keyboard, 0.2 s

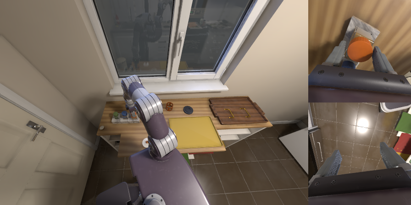R 472 677 -415, 0 100 0, -40 0 92, 94. L -190 791 511, 0 100 1, 30 1 -95, 65. Base. Head 67 52. Camera 1760, 0 78 62, 100 0 0

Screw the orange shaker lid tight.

L> x19
